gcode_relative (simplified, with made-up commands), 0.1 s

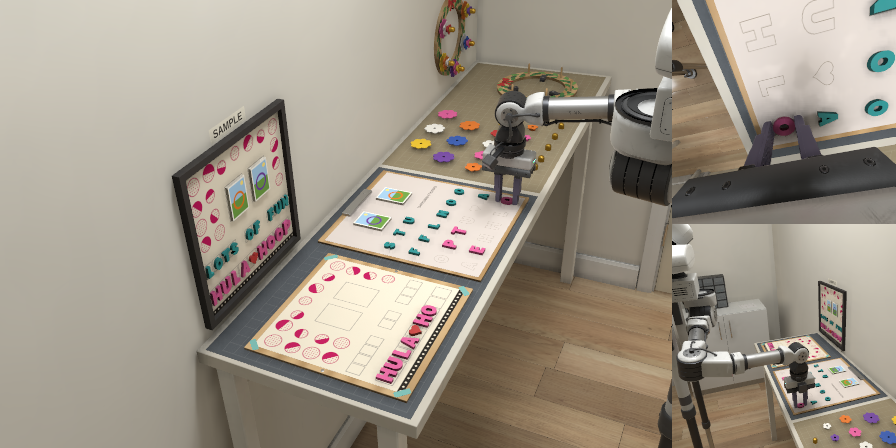R 566 -331 14, -1 0 -100, 100 2 -1, 29. Base. Camera 135 1134 929, 44 -72 -54, -87 -48 -7

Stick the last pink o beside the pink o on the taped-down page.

G91 G1 X0.3 Y0.7 Z5.2 A0.0 B0.0 C0.0 S25.4
